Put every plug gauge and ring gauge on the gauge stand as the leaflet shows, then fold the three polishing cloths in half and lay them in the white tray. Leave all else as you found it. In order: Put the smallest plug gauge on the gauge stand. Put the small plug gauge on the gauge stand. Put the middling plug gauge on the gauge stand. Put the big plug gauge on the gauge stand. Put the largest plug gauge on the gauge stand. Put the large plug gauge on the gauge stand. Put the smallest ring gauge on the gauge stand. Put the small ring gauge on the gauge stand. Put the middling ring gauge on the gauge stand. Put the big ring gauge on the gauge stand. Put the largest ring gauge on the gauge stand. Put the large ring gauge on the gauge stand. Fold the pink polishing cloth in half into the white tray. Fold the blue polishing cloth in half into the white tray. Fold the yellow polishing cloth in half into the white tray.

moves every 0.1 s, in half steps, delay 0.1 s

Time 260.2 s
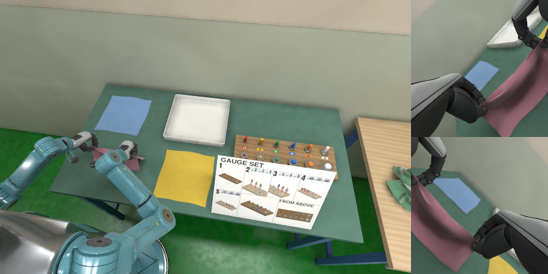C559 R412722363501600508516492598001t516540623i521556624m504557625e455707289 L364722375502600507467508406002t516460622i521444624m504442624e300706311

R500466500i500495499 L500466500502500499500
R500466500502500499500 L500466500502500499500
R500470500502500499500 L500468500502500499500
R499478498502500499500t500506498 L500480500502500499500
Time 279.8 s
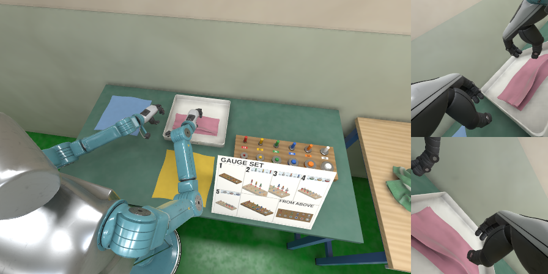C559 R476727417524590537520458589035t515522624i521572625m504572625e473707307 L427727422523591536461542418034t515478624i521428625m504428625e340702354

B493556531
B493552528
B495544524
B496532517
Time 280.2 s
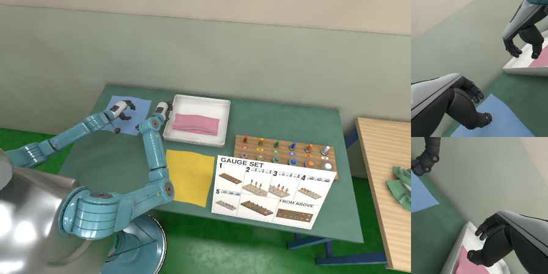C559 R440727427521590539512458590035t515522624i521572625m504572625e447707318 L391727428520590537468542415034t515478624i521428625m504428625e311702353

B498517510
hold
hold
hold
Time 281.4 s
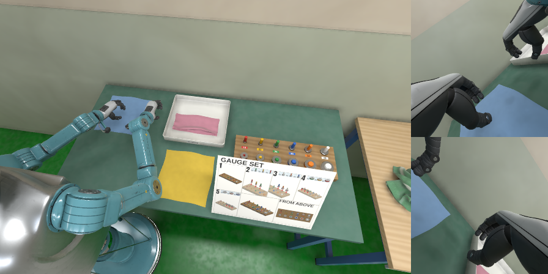C559 R434730429520590539511458590035t515522624i521572625m504572625e437712319 L385730429520591537470542414034t515478624i521428625m504428625e311709345

R500522500e457538497 L498520501e550546453
R500504500e468518499 Le539522465
Re483504499
hold
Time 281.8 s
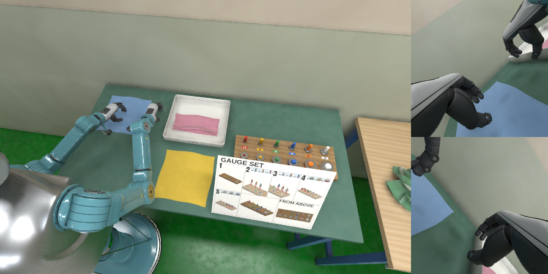C559 R434733429520590539511458590035t515522624i521572625m504572625e431717318 L385733429520590538470542415034t515478624i521428625m504428625e319716338

hold
hold
R491500504497500502500t500495500i500505500m500505500 L490502507495500503500t500505500i500495500m500495500e487496516
R479502509492500505500t500489500i500511500m500511500e502490521 L477502515491500504500t500511500i500489500m500490500e471488536
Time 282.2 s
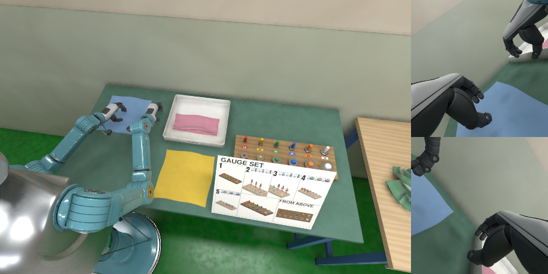C559 R433733429520590538511459591037t515521624i521573625m504573625e430717319 L384733429519591537469541414036t515479624i521427625m504427625e318715340

R470502513487500506500t500488500i500512500m500512500e507484529 L468502521487500506500t500513500i500488500m500488500e463482546
R466502513486502507500e510480534 L467502522487500506500e463478546
R463502512484502508500e507478536 L467502522486500507500e466474546
R464502514485500510500e507476536 L465502523486498507500e466472546
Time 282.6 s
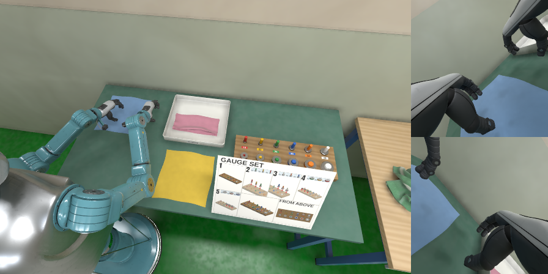C559 R426734431515595529514469594060t515510624i521585625m504584625e431713326 L377734433514595528468531411060t515491624i521416625m504416625e310711349

R464504514485500510500e504474536 L463504524486498507500e466470544
R466504513486502507500e503472537 L465504523486500507500e471468540
R463502512486502507500e501470538 L466502525486500507500e481470534
R463502512485500510500e498470537 L466502525486500507500
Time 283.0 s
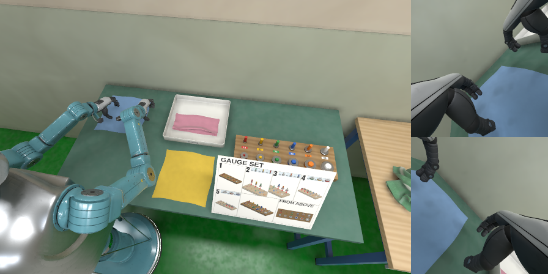C559 R418734434510598518516480597060t515509624i521585625m504585625e432707334 L369734438509598518467520408061t515491624i521416625m504415625e304704358

R464502514485500510500e495468537 L465504523486500507500
R466502513487500509500e486470533 L465504523487500506500
R467502512487502509500e478474529 L467502522487498506500
R469504511488502508500 L468502521487498506500
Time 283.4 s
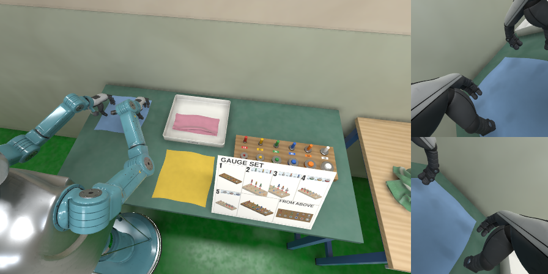C559 R410735436503600508518492598060t515509624i521585625m504585625e429701341 L362735443504600508467509406061t515491624i521415625m504415625e303700362

R479502509491500504500 L475504516490500507500
R486502504493500504500 L483502514493500504500
R492500503 L492500505
R497500502500500500500
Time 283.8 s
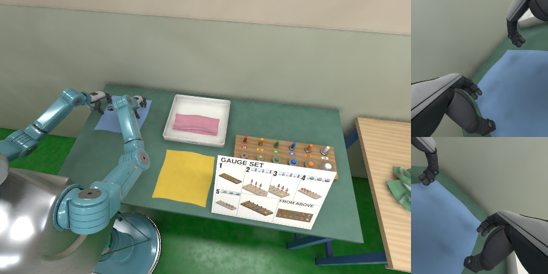C559 R407736437500600502518498598060t515509624i521585625m504585625e426698344 L357736445501600502467503406061t515491624i521415625m504415625e304697365

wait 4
R502500499
hold
hold
hold
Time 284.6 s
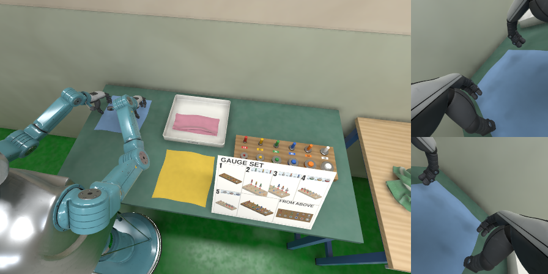C559 R407735437501600503518497598060t515509624i521585625m504585625e426698344 L357736445501600503467503406061t515491624i521415625m504415625e304697365

R499512503 L497512507
R499526506 L495524511
R497530507 L494530513
R496528505 L496528512
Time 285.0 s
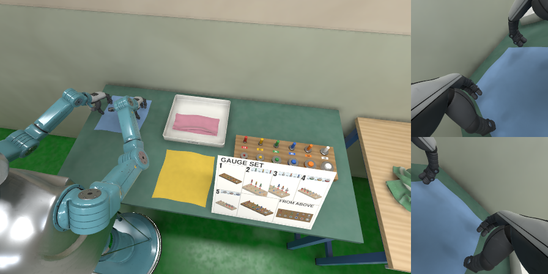C559 R407740438501600502518497598060t515509624i521585625m504585625e425698344 L357740447501600502467503406061t515491624i521415625m504415625e305697365

R497524502 L498524508
R498520501e504498502 L499520506
R500516500e509496503 L498518501
R503514501e508496502 L500514500
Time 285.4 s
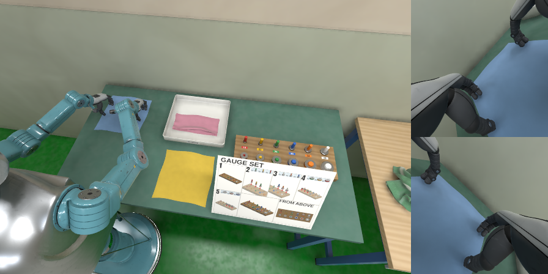C559 R406744439501600502518497598060t515509624i521585625m504585625e425697344 L356744449501600503467503406061t515491624i521415625m504415625e306696365

R500508500 L500510500
hold
hold
R501506502t501502500i500499500 Lt501498500i500501500
Rt501503500i500497500m500497500 L499506503t501494500i500503500m500501500
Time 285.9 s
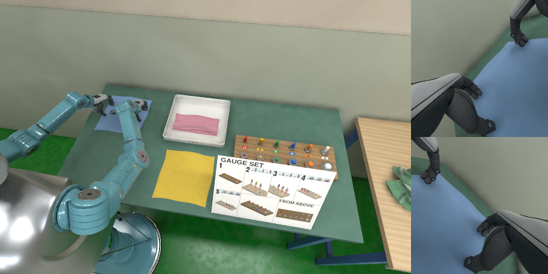C559 R406745439501600503518497598061t515509624i521585625m504585625e426697345 L356745449501600502467503406061t515492624i521416625m504415625e306696365

R501506504t501505500m500499500 L501506504t500496500m500502500
R502506506t501509500i500496500m500498500 L502506506t500496500m500501500
R502506506t501502500m500496500 L502506506t501491500i500503500m500502500
R502506506t501506500m500498500 L502506506t501486500i500505500m500503500
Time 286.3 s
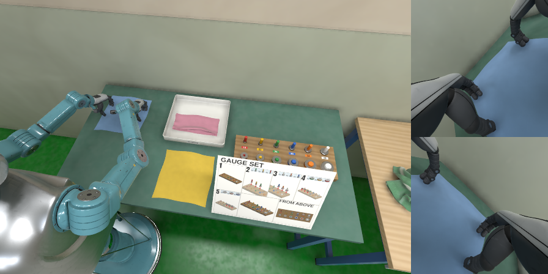C559 R406745439501600502518498598058t515509624i521581625m504583625e425696345 L356745449501600502467502406060t515493624i521418625m504417625e307695365

R503506508t501510500i500496500m500497500 L503506508
Rt501514500i500494500 L503506508i500504500
R503506508m500498500 L503506508t501487499i500503500m500503500
R503506508t501513499i500496499m500497499 Lt501491499i500501500
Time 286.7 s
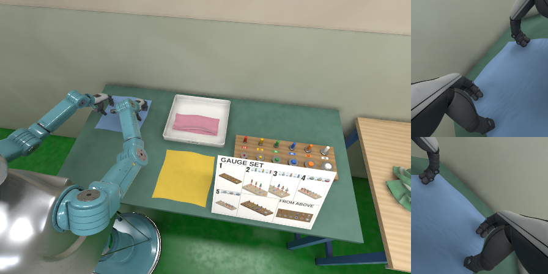C559 R406745440501600502518498598051t515511624i521576625m504579625e425695346 L357745450501600502467502406051t515488625i521424625m504419625e308695366

R503506508t501512499i500496499m500496499 L502506506t500501500i500501500
R502506506t501508500i500498500 L500506507i500503500m500505500
R502506506t500498500m500496501 L501506509m500505500
R502506506i500498501m500496501 Li500504500m500505500
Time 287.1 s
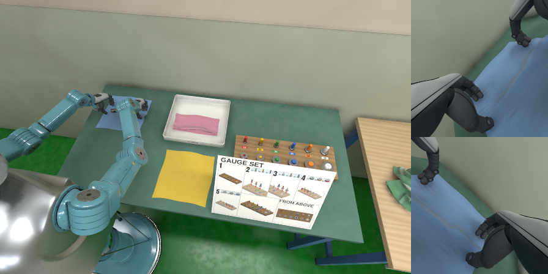C559 R407745441501600502518498598042t515517624i521572625m504576624e424694347 L357745451501600502467502406048t515488624i521426625m504424625e309694367

R502506506m500496501e505494504 L501508504t500498500i501500500m500502500
R501506504t500505500i500499500m500501500 L501508504t500493500i500501500
R501506504t501511499i500497499m500500499 L502508506t500496500i500502500m500502500
R502506506t501515499i500495499m500499499 Li500501500m500501500
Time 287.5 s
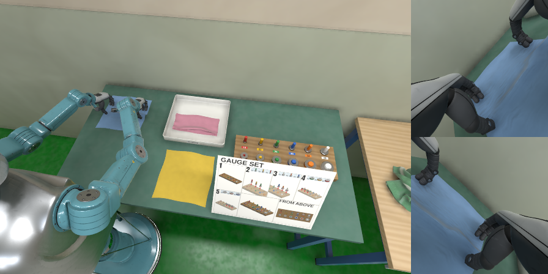C559 R407745442501600502518498598043t515514624i521570625m504573625e425693348 L357745452501600502467502406047t515490624i521428625m504427625e310693367

Ri500496499 Lt501491500i500503500m500502500
Rt501511499i500497500m500497500 Lt501486499i500505499m500502499
R501506502t500498500i500502501 Lm500503499
Rt500502500i500501501m500499500 Lt501486499i500504499
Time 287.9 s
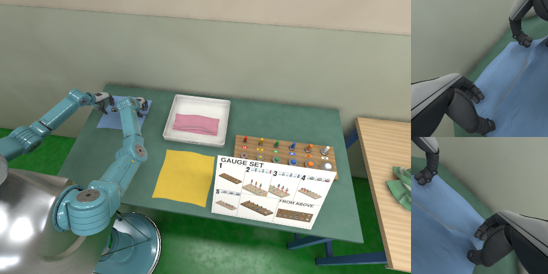C559 R407745442501600502518498598030t515523624i521566624m504570625e424692348 L358745452501600502467502406043t515489624i521432625m504429625e310693367

Rt500501501i500502501m500499501 Lt501487499i500503500m500503500
Rt500502500i500499500m500500501 L499506503t500498500i500497501m500500501
Rt500507499i500495499m500498500 Lt501495500i500498501
Rt500502500i500501500m500499500 Lt501491499i500502500m500501500
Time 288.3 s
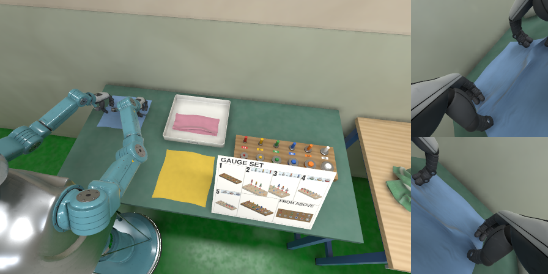C559 R407745443501600503518497598030t515523624i521567625m504570626e425692348 L358745452501600502467502406037t515484624i521434625m504431625e310693367

Rt500501500i500498500m500497500 Lt501487499i500506499m500503499
Ri500497500m500495500
R501506502m500495500 Lt501488498i500504499m500503499
Ri500496500m500495500 L499506503i500503500m500503500
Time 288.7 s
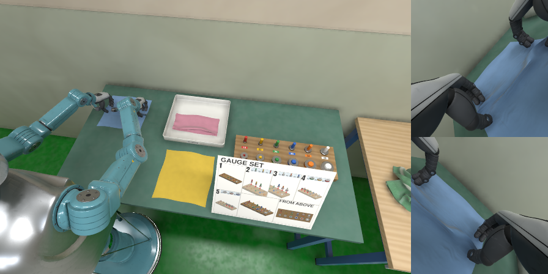C559 R407745443501600503518497598026t515523624i521564625m504565625e425692348 L358745452501600502467502406027t515479624i521438624m504434624e310693367

Ri500496500m500495500 Lt501492499i500503500m500503500
Rt500501500i500496500m500495500 Lt500493499
Ri500496500m500494500 Lt500493499i500503499m500503500
Ri500496500m500494500 Lm500503500
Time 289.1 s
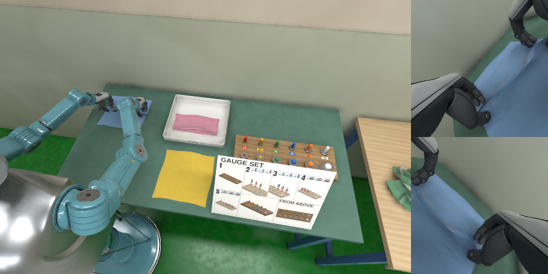C559 R407744443501600503518497598021t515523624i521559625m504559626e424692348 L357745452501600502467503406018t515472623i521441624m504437624e310693367

Ri500496500m500494500 Lt500494499i500503500
Ri500496500m500494500 Lm500502500
Ri500495500m500494499 Li500502500m500502500
Ri500495500m500494499 Lt501495499i500503499m500503500
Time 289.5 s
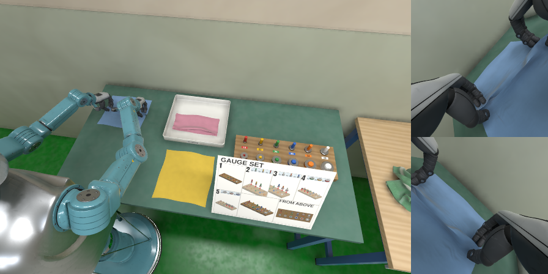C559 R407744443501600503518497598016t515523624i521554625m504553626e424692348 L357745452501600503467503406012t515469623i521444624m504440624e310693367

Ri500495500m500495500 Lt501495499
Ri500495499m500497500 Lt501495500
Rt500507499i500498499m500499499 Li500502500m500502500
Rt500511498i500496498m500498498 Lt500495499i500503500
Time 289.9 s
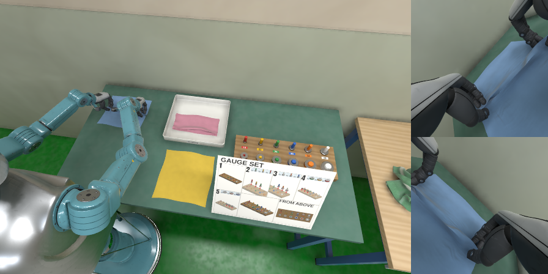C559 R407744443501600503518497598010t515523624i521549625m504547626e424692348 L357745452501600503467503406008t516467623i521446623m504442624e310693367

Rt501515497i499495498m500497498 Lt500495499m500502500
Lt500494498i499504499m500503499
Lt500495499
Ri500497499 L500502500
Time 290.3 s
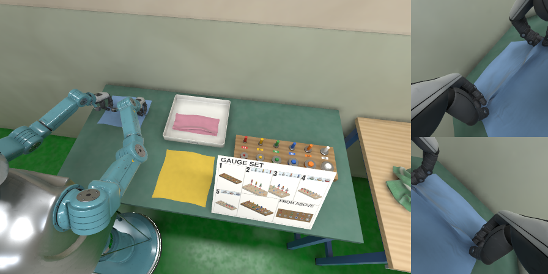C559 R407745443501600502518497598000t515530623i520545624m504545624e424692348 L358745452501600503467503406004t516465623i521448624m504444624e310693367

R500502500t501509499m501498500 Lt500495499m500502500
Ri500496499 Li500503500
Rt501509498 Lt500495499
Rt501511498i499494498 Li500504499m500502500
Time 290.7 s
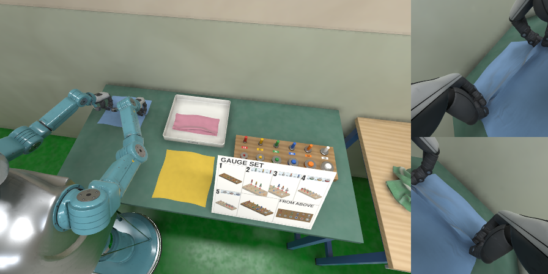C559 R407745443501600503518497598000t515531624i521545624m505545625e425692348 L358745452501600503467503406002t516464623i520448624m504445624e310693367

Lt500494499
Li500504498m500503499
Li500504499
Lt500494498i500504499
Lm500503499
R501504502 Li500504499m500503499
R501502502
R501498502 L500500500t500494498
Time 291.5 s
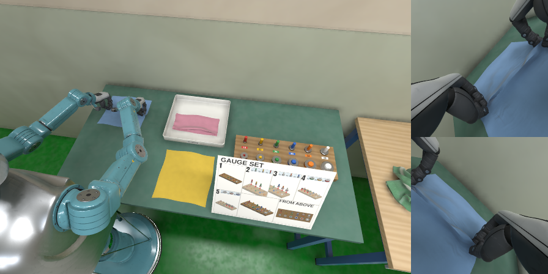C559 R407745443501600502518497598000t515531625i521546624m505546625e425692348 L358744452501600503467503406000t516463623i521450625m504447625e310693367

R501492502 L500494500t500493498i499504498m500503499
R500488500 L500490500
R500486500 L499488498
R500488500 L500486500i500503499
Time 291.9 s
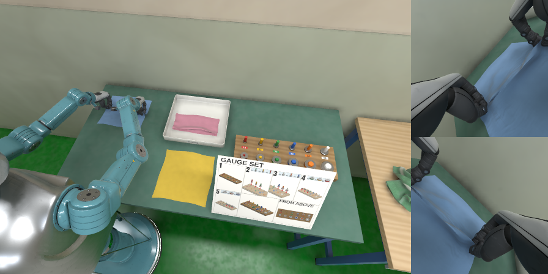C559 R407742443501600503518497598000t515532625i521546624m505546625e425692348 L357743452501600503467503406000t514460622i520451624m504450624e309693367

R500486500 L500486500
R500486500 L500486500
R500486500 L500486500i500505499
R500488500 L500488500t501503502i500499501m500499502
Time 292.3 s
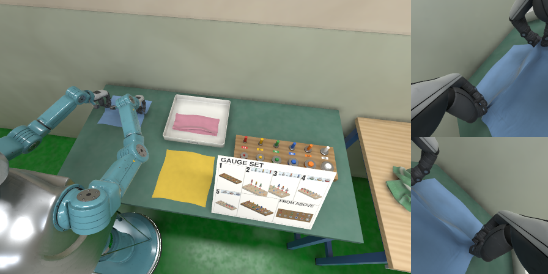C559 R407740443501600503518497598000t516532625i521546624m505546625e426692348 L358740452501600503467503406000t514460622i521451625m504450624e309692368

R500490500 L500488500t501500502i500501501m500500502
R500492500 Li500499500
Rt500510497 Lt501496501
Lt501498499i500501499m500501499
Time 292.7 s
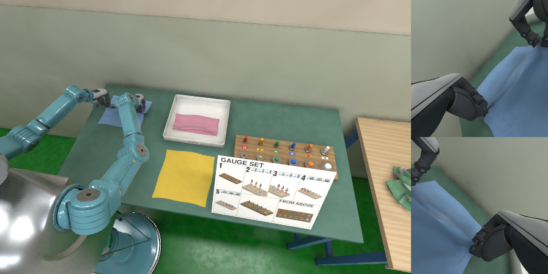C559 R407738443501600503518497598000t516532625i521546624m505546625e426692348 L358738452501600503467503406000t514462625i521451625m504450626e308692368

Lt501495498
Lt501496499
Lt501494499i500501500m500501500
R500500500 Lt501496499i500496501m500498500
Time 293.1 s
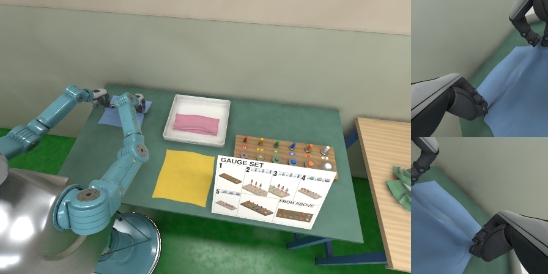C559 R407738443501600503518497598000t516532624i521546624m505546625e426692348 L357738452501600503467503406000t514461625i521452625m504450625e308692368

L498502501500498500500t501505499i500489501m500490501
L498502501500496500500t501515500i501483501m500481501
L497504499t501518500i500480500m500485500
L497504499500498500500m500486500
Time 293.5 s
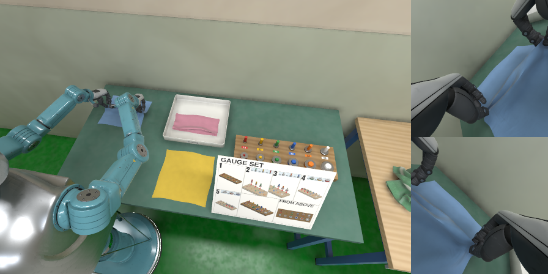C559 R407738443501600503518497598000t516532624i521546624m505546625e426692348 L357739452501600503469503405022t515472624i521435626m504435625e308692368

L498504501500496500500t500507500
L498502501500496500500
L498502501500496500500
hold
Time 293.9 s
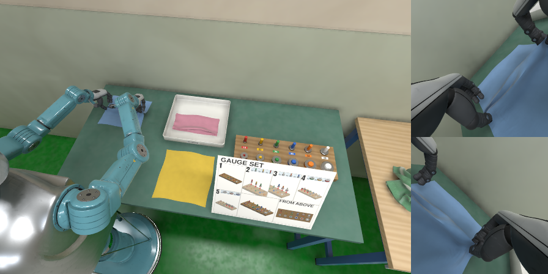C559 R407738443501600503518497598000t516532624i521546624m505546625e426692348 L357739453501600503471503404036t515479624i521428626m504427625e309693368

L500504500500498500500
L500504500500496500500
L497506499
L497510499
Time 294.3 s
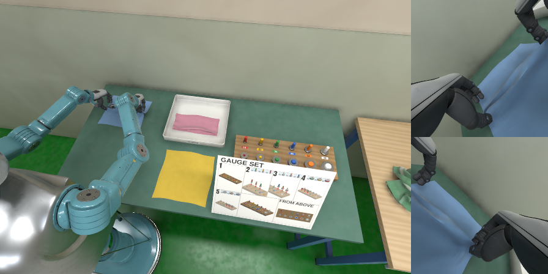C559 R407738443501600503518497598000t516532624i521546624m505546625e426692348 L356740452501600503473503404036t515479624i521428626m504427626e309693367

L498514501
L500514500
L502514499
L502514499
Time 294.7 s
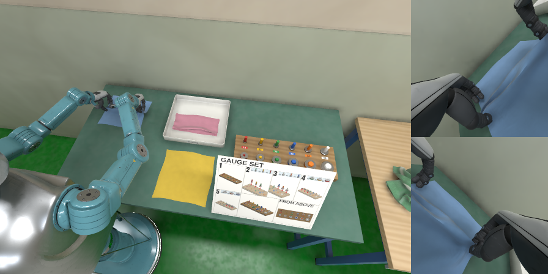C559 R407738443501600503518497598000t516532624i521546624m505546625e426692348 L356743452501600503473503404036t515479624i521428626m504427626e309693367

L500514500
L500512500
hold
hold
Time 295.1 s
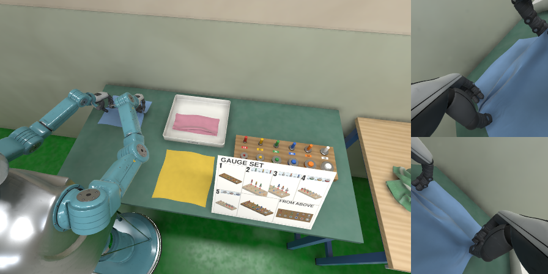C559 R407738443501600503518497598000t516532624i521546624m505546625e426692348 L356744452501600503473503404036t515479624i521428626m504427626e310693367

hold
L499504503t500498500i500502500m500502500
Lt500496500i500503500m500503500
L501504504i500503499m500501499
L499504506t501490498i500505498m500502499
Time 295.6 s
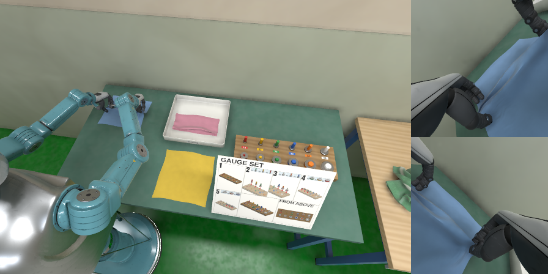C559 R407738442501600503518497598000t516532624i521546624m505546625e426692348 L357744453501600502473502404035t514480625i521430626m504430625e311693367

L500504507t501486497i500507498m500503499
Lt501491499i500503500m500502500
L502502506t500501501i500498502
Lt500500501i500500501m500503501
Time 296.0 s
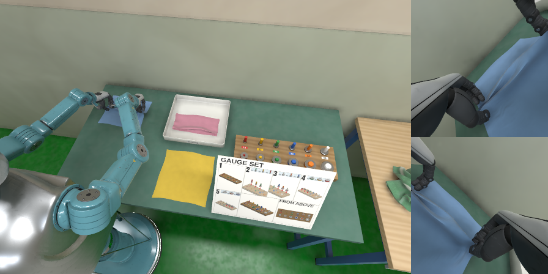C559 R407738443501600503518497598000t516532624i521546624m505546625e426692348 L357745454501600502473503404024t515472624i521434625m504432625e312692368

L502502506m500504501
Lt500496500i500504500m500504500
L501502504t500498500i500501500m500500499
L502504506t501493498i500504499m500501499
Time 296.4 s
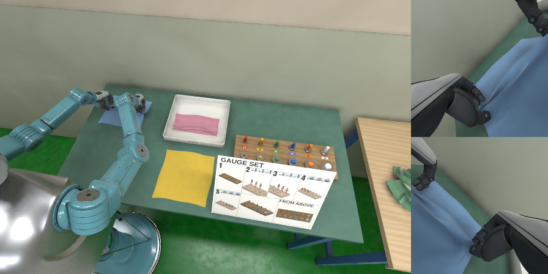C559 R407738442501600503518497598000t516532624i521546624m505546625e426692348 L357744455501600502473503404022t515473625i521436625m504435625e312691368

L502504506t501489497i500506498m500502499
L499504506t500498500i500501500m500501501
L499502506t499500501i500502501m500503501
L501500504t499501502m500503501
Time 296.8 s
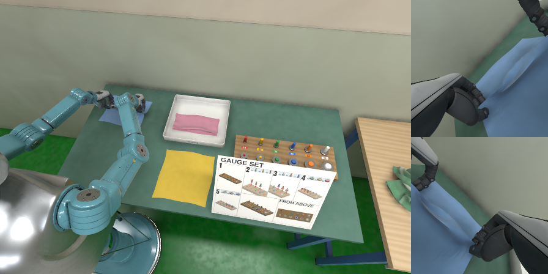C559 R407738443501600503518497598000t516532624i521546624m505546625e426692348 L357745456501600503473503404014t516467623i521439625m504437625e314689369

L501502504t499499501i500503500m500505500
L501502504t499497500i500505500m500505500
L501502504t500495500m500505500
L501502504t500494500i500505500m500505500
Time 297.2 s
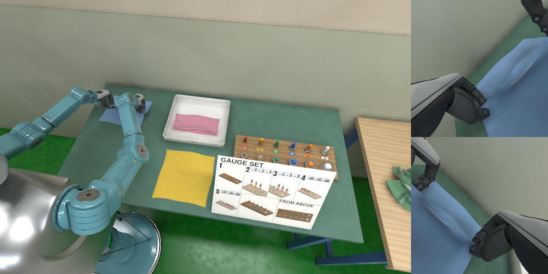C559 R407738443501600503518497598000t516532624i521546624m505546625e426692348 L357744457501600503473503404009t515467625i521444626m504443625e315688370

L501502504t500494500i500506500m500505500
L501504504t500498499i500506500m500505500
L501504504i500508499m500505500
Li500508498m500506500
